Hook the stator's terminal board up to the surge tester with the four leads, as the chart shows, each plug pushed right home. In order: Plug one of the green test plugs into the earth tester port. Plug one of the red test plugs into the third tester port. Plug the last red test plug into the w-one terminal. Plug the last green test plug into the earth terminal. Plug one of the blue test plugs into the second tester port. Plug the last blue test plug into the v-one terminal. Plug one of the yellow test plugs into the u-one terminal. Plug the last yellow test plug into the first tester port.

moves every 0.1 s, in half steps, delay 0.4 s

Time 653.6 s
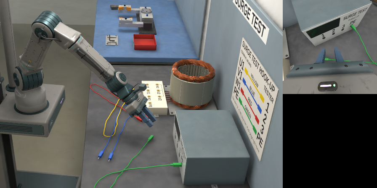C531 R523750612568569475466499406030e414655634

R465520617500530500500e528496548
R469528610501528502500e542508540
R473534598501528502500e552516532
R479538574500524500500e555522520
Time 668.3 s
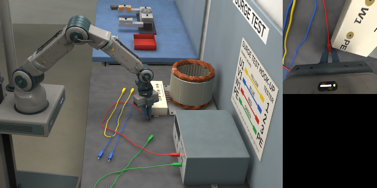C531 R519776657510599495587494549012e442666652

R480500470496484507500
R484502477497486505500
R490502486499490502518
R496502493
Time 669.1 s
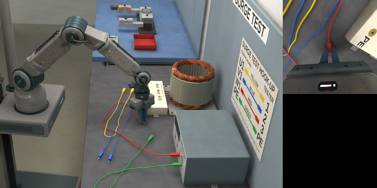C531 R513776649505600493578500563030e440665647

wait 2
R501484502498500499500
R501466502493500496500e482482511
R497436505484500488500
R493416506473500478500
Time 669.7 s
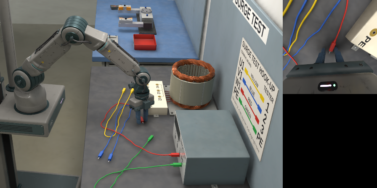C531 R513776649505600493578500563030e440664647

R490412511461500469500
R490426511453500465500
R496456507458500466500
R499484502468500473500
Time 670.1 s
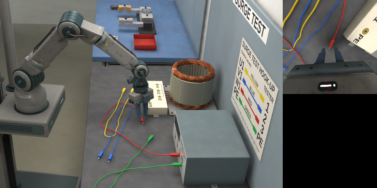C531 R512764649514597482578500563030e432657655

R500504500479500485500
R502508499490500492500
hold
R501502498
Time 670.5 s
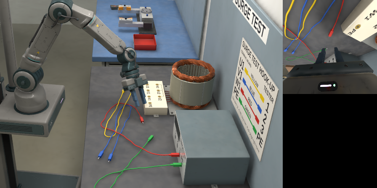C531 R511754651535582456578500563030e423649670

hold
hold
hold
hold
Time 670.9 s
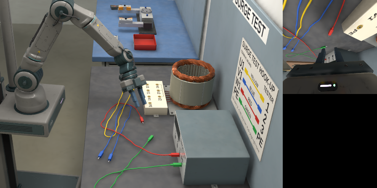C531 R511755651538579452578501563030e424650672

hold
R501518502502510499496
R501536502504520501500
R503546503507528504500
R503544503510532506500e548530493
R503548505509534504500e550534493
R503552503509534504500
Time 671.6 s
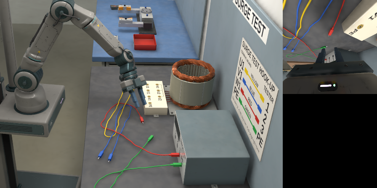C531 R511758651536579451581500559026e427652673

R503544505507528504500
R503532503507524502500
R502524501504514501500
R500518500
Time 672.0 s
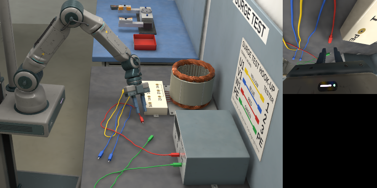C531 R512768652521584449592499538026e438659672

R500514500
R500510500
R500506500
hold
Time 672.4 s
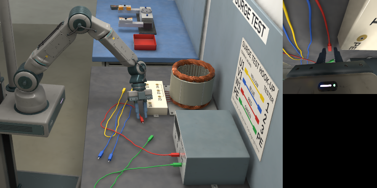C531 R513774652513586450597500525026e443663672

hold
hold
R500504500
hold
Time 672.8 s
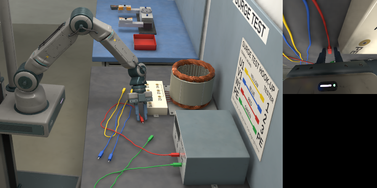C531 R513776652513586450597500525026e444663672

hold
hold
R500506500500500500474
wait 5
R503492503504500501500
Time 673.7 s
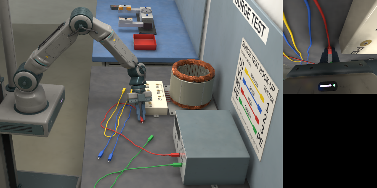C531 R512776652512586450597500525012e444663672

R502478506509504502500
R499456513521510503500
R500442525535514505500
R502438539550522507500
R503440551562528508500
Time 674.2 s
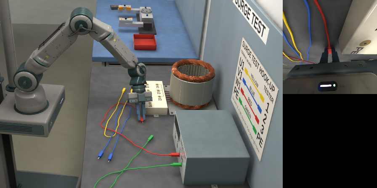C531 R513775653512587451597500525012e443663671

R508446560571530504500
R509454564575530501500e482502426
R511464565576530496500e484508424
R515468564575532492500e482510424
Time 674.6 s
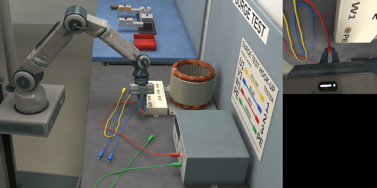C531 R513764659503597476599499511012e437659661

R518474566574532488500
R519482563572530485500
R519494557570530481500
R520504551563528479500
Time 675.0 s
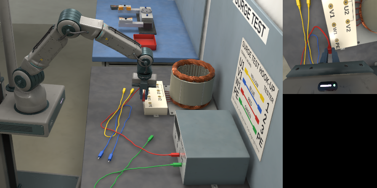C531 R515754674506594533599499485012e433660647

R517514541549524481500
R514518529536518486500
R507516519521510492500
R503512510509504495500e503536464
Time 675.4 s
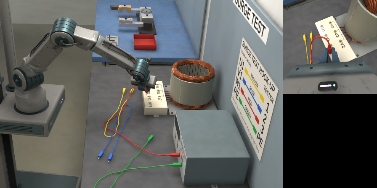C531 R519752687527566570593499464012e430667629

R501506504e502518483
hold
hold
hold
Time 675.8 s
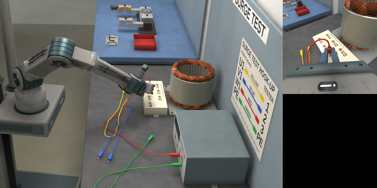C531 R521755691538551577590500456012e431677616

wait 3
R500502500
R499506498
R499510496501500502500
R499510496
R500510500
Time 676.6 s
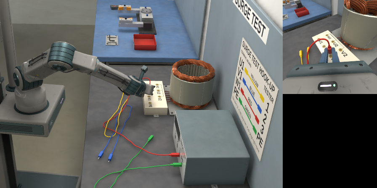C531 R521755691538551577590499456012e431678615

R500510500
R498510501
R498510501
R500510500
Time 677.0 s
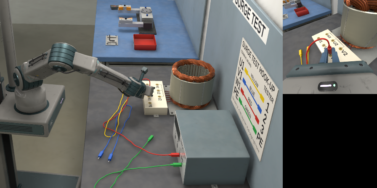C531 R521757691538551577590500456012e432679615

R500512500
R498512499
R498512499
R498514499
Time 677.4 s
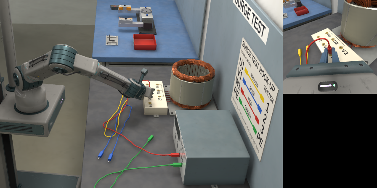C531 R521759691538551577590500456012e432681614

R500516500
R500518500
R498516501
R498518501
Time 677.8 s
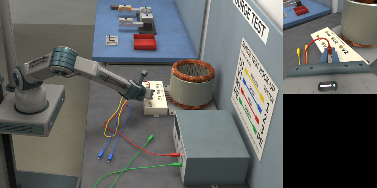C531 R521761691538550578590500456012e433683613

R500522500
R500524500
hold
R502502501500500500500
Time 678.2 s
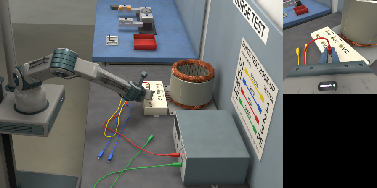C531 R521762691538550578590500456012e433684612

R502502499499500502500
hold
hold
hold
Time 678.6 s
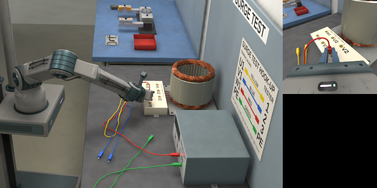C531 R521762691539549578590499456012e433685611

hold
R500504500498500501518
R498504501496500501500
hold
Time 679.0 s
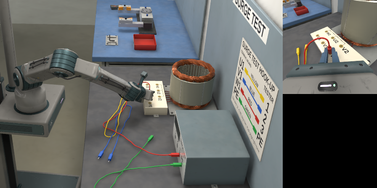C531 R521762691538550578590500456012e433684612

hold
hold
hold
R495492489
